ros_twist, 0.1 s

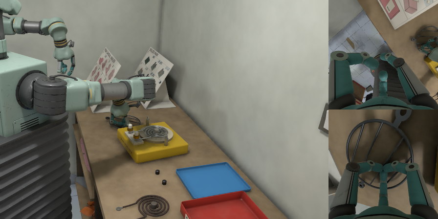R 609 -71 16, 35 7 -94, -91 -20 -35, 2, tips 0 -10 132, 7 5 133, -7 5 133. L 536 217 238, 26 0 -97, 68 -71 18, 10, tips 0 -1 147, 16 -9 108, -17 -9 108. Base. Camera -585 -945 756, 81 44 -40, 50 -86 8

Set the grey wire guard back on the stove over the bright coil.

right_twist: {linear: {x: -0.004, y: -0.008, z: 0.147}, angular: {x: 0.01, y: 0.00, z: -0.22}}
right_gripper: {position: 0.000}
right_thumb: {thumb_x: 0.000, thumb_y: 0.014, thumb_z: -0.009}
right_index: {index_x: 0.000, index_y: 0.000, index_z: 0.000}
right_middle: {middle_x: 0.000, middle_y: 0.000, middle_z: 0.000}
left_twist: {linear: {x: 0.000, y: 0.000, z: 0.000}, angular: {x: 0.00, y: 0.00, z: 0.00}}
left_gripper: {position: 0.010}
left_thumb: {thumb_x: 0.000, thumb_y: 0.000, thumb_z: 0.000}
left_index: {index_x: 0.000, index_y: 0.000, index_z: 0.000}
left_middle: {middle_x: 0.000, middle_y: 0.000, middle_z: 0.000}
cmd_vel: {linear: {x: 0.000, y: 0.000}, angular: {z: 0.00}}
